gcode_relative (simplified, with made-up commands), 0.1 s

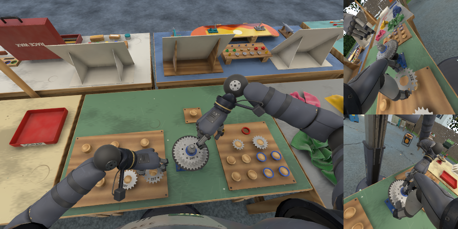R 348 -165 193, -24 -8 -97, -48 87 5, 31, tips 16 16 107, 16 78 108, 6 44 74, -10 40 66, -22 39 59. L 295 55 96, 1 -2 -100, -19 98 -3, 64, tips 15 -9 124, 24 -86 126, 6 -90 125, -10 -43 56, -22 -41 51. Base. Head -5 55. Camera 122 -6 720, 57 -5 -82, -8 -100 0

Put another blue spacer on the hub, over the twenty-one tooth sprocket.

T1 G91 G1 X-0.9 Y-20.3 Z-8.2 A-0.2 B0.0 C-0.7 S30.9
T2 G91 G1 X2.4 Y-7.4 Z21.3 A0.0 B0.2 C-0.2 S49.2
